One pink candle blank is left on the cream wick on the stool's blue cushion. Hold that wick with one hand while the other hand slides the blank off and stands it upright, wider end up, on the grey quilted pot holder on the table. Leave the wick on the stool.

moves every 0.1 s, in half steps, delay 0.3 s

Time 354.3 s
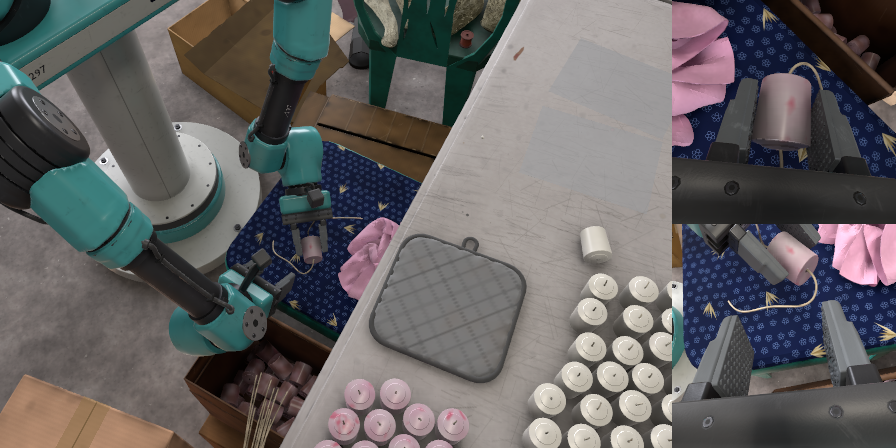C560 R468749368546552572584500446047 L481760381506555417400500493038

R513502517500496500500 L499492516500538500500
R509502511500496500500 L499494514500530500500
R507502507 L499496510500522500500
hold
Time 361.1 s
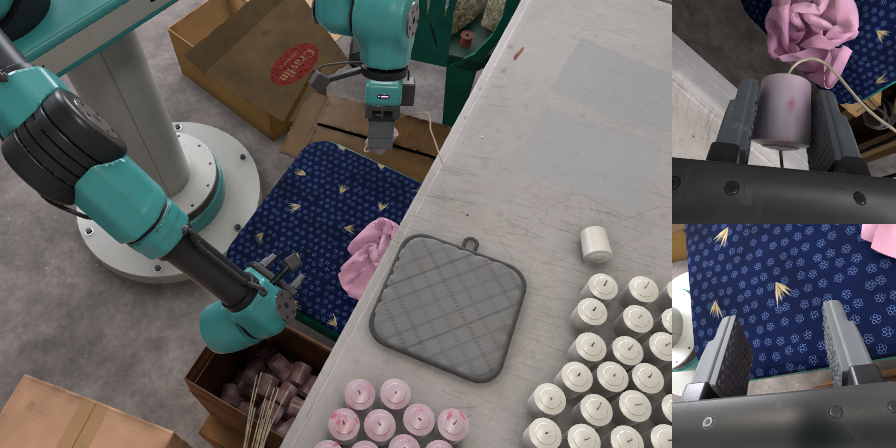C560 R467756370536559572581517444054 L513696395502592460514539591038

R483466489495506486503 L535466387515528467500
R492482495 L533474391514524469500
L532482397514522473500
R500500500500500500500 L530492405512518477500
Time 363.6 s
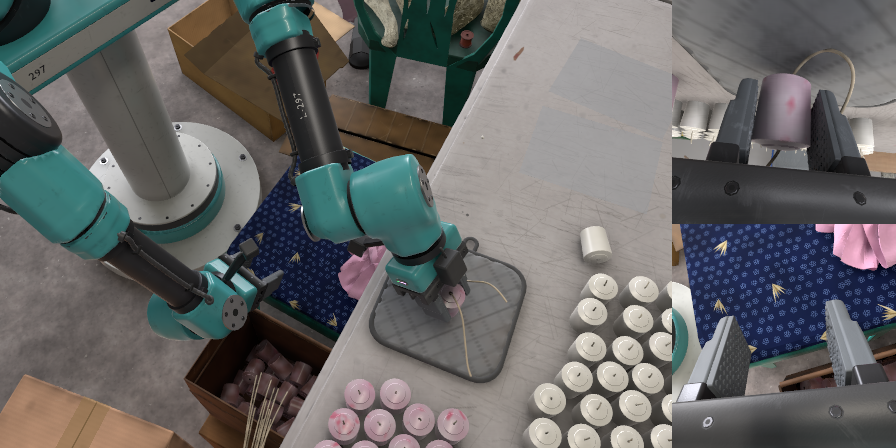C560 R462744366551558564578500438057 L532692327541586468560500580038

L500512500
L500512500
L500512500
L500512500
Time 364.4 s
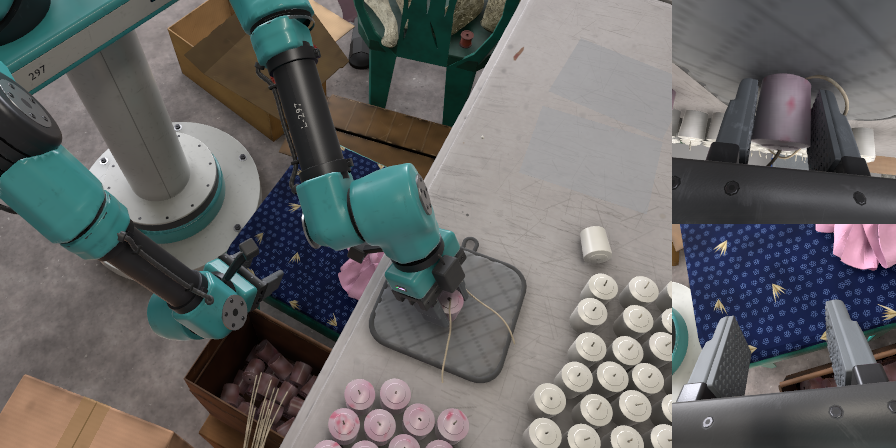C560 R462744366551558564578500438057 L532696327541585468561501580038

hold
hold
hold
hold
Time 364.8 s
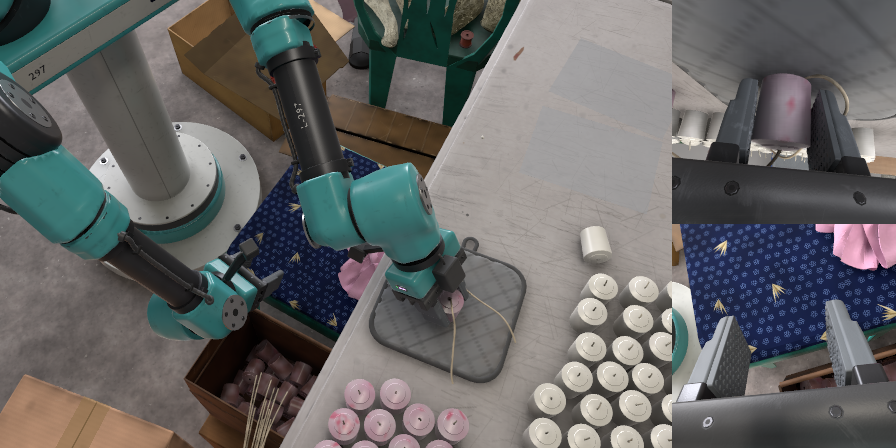C560 R462744366551558564578500438057 L532696327541586468560500580038

L500500500500500500520
hold
hold
hold
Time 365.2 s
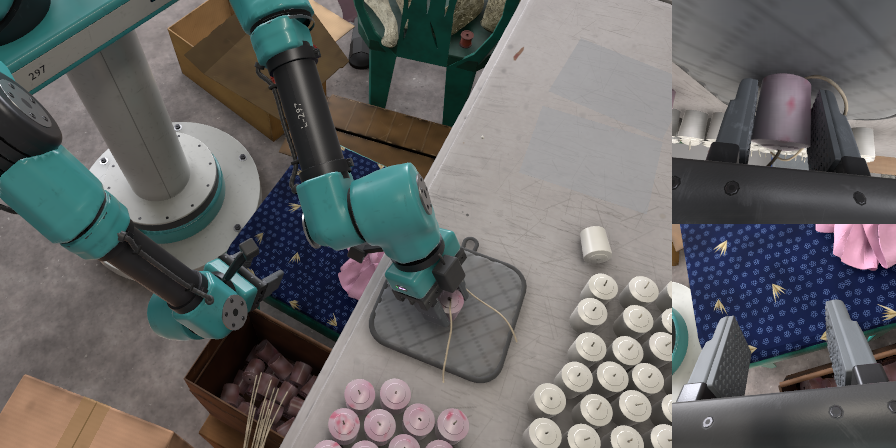C560 R462744366551558564578500438057 L532696327541586468560500580038

L498496502500500500508
L493480507
L487458511500500500509
L479432516
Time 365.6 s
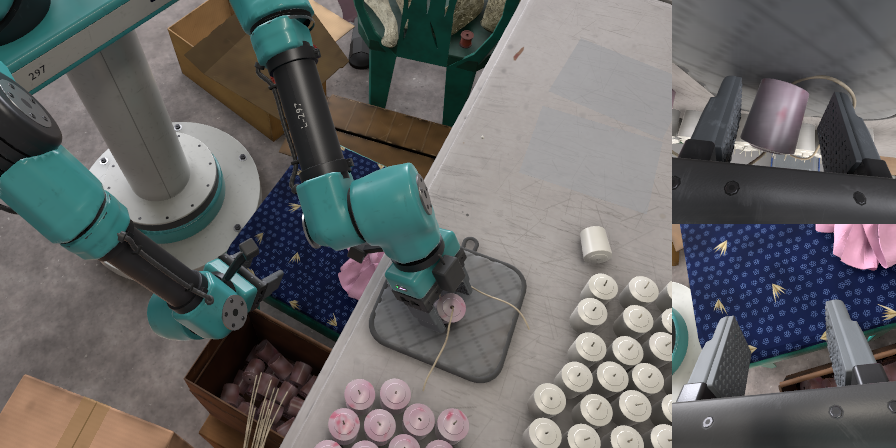C560 R462744366551558564578500438057 L532696327541586468560500580062

L472414520
L470408521
L474414520
L479432516
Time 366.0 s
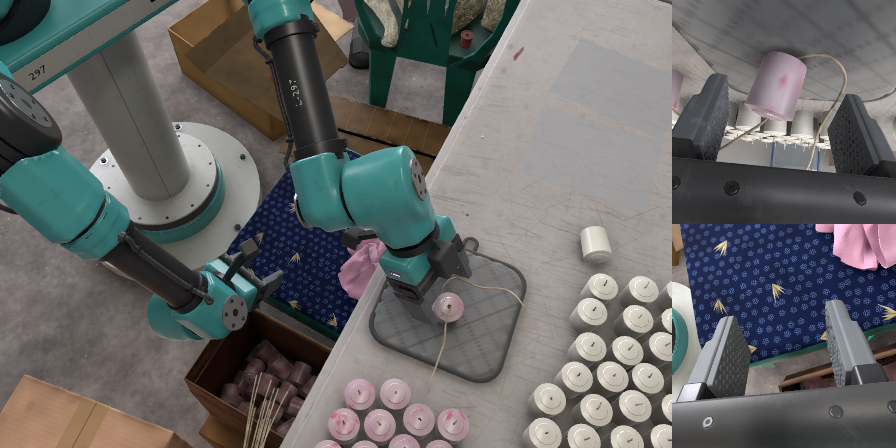C560 R462744366551558564578500438057 L529687329541585468560500580075

L487458509
L494480504
hold
L500500500
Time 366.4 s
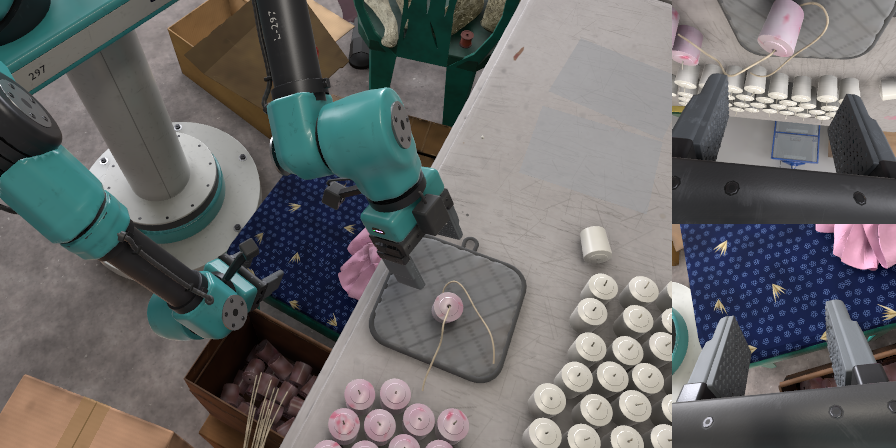C560 R462744366551558564578500438057 L523669333541585468560500580075

hold
hold
hold
hold
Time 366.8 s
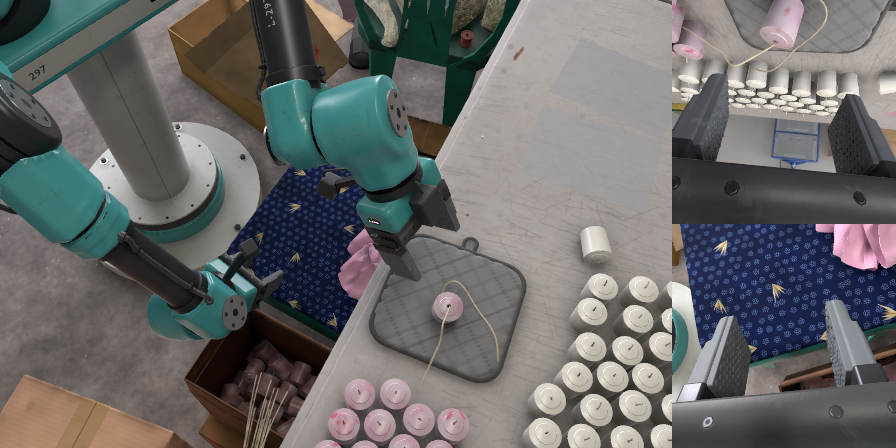C560 R462744366551558564578500438057 L522667334541586468560500580075

L504512498502500502497
L509528493504500504500
L515548491504500506496
L519560486507500509491
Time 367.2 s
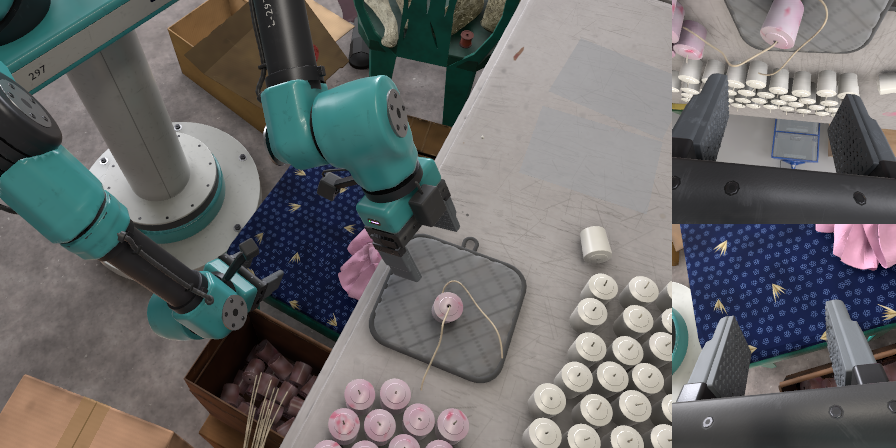C560 R462744366551558564578500438057 L523667334541586469560500580074

L521566484507500509500
L519564484507500509500
L517550489505500508500
L511536491504500504500
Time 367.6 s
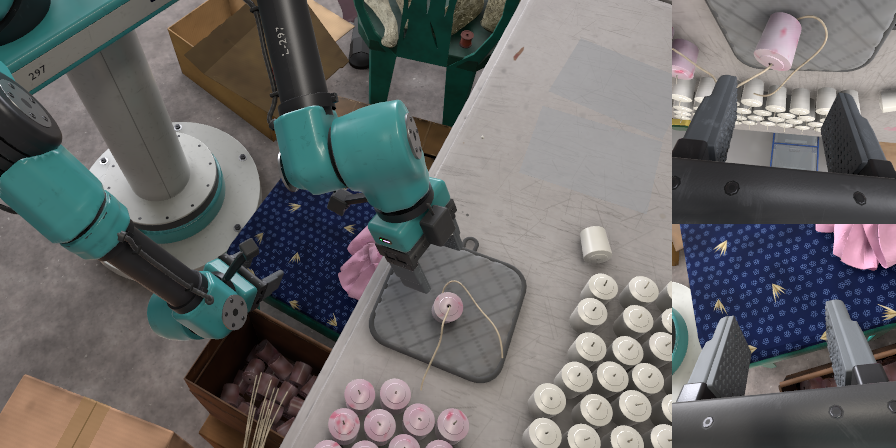C560 R462744366551558564578500438057 L526678331536589473561500580063

L506516496502500502500
L500506498500500500497
hold
hold
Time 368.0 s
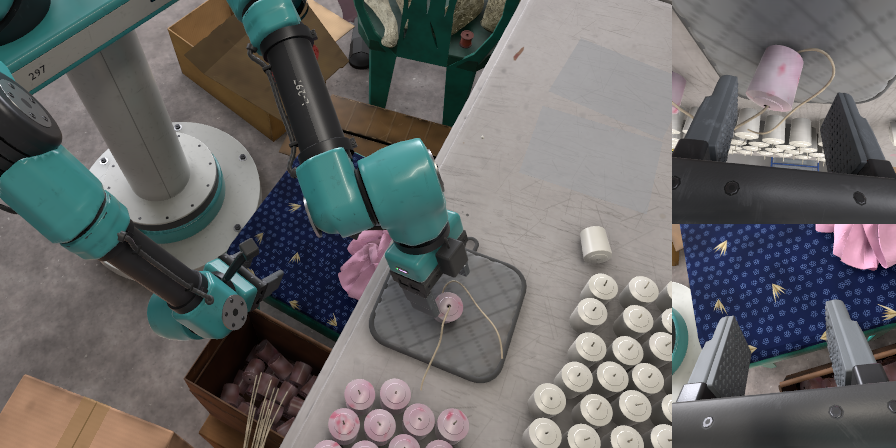C560 R462744366551558564578500438057 L529687329532592476561500580063

hold
hold
L504510496496500494500
L505522490491500487500
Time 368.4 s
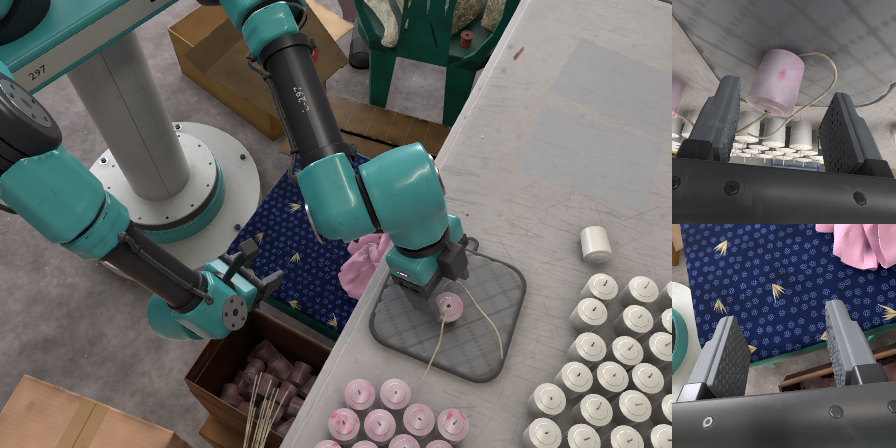C560 R462744366551558564578500438057 L529688329532592476561500580060

L505528488491502487500
L507526487493502491497
L509522491496500494500
L510516495498500496477
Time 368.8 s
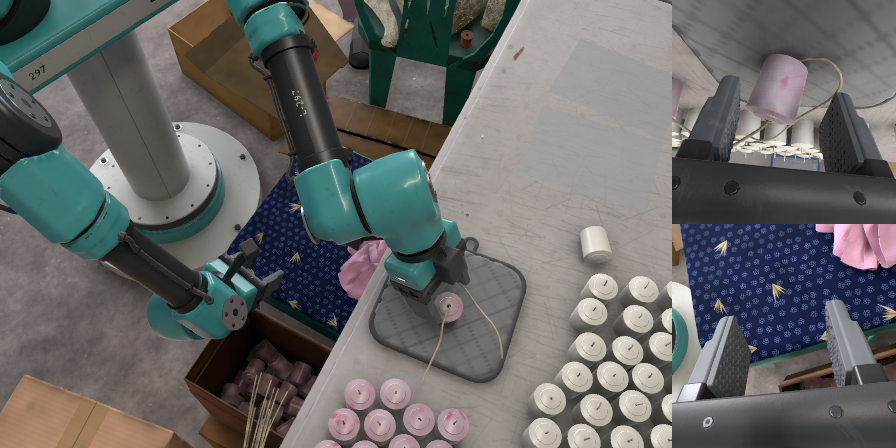C560 R462744366551558564578500438057 L530691328537589472561500580060

L506508498
L502506498
hold
hold
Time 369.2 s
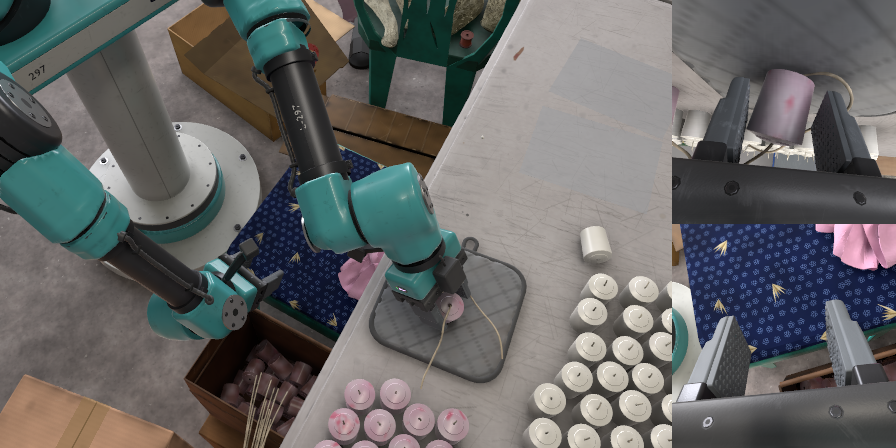C560 R462744366551558564578500438057 L532695326540586469561499579039

hold
L500500500500500500495
hold
hold
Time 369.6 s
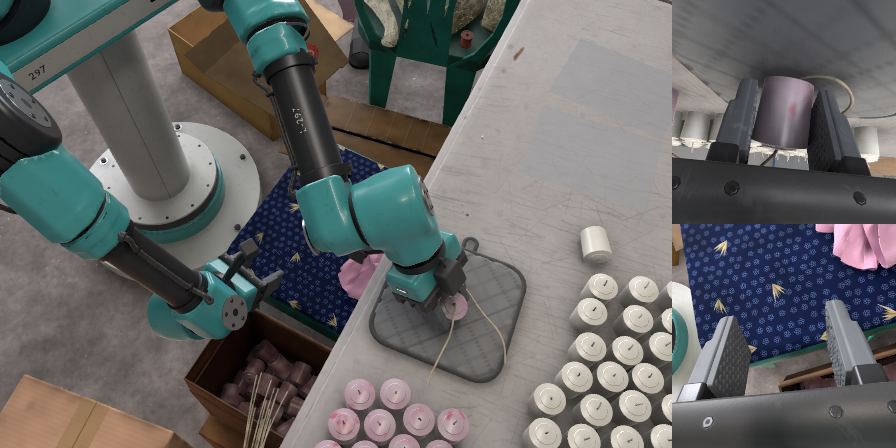C560 R462744366551558564578500438057 L532695326540586469561499579038

hold
hold
hold
L496488504500502502500
